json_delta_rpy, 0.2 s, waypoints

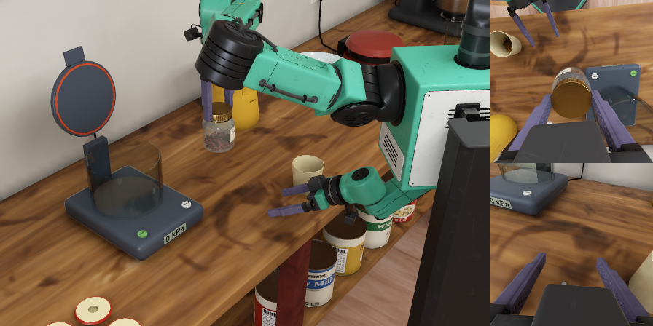R 313 289 37, 43 75 -50, 87 -50 0, 80. L 337 436 284, 0 -1 -100, -71 70 -1, 59. Camera -922 520 990, 82 -10 -56, -10 -99 2

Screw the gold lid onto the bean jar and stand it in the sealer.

{"right": {"position": {"x": -0.3, "y": 0.1, "z": -0.1}, "rotation": {"roll": -0.2, "pitch": 0.0, "yaw": -0.1}}, "left": {"position": {"x": 2.8, "y": 130.5, "z": 0.0}, "rotation": {"roll": 0.6, "pitch": 0.3, "yaw": 24.4}, "grip": 0.61}}
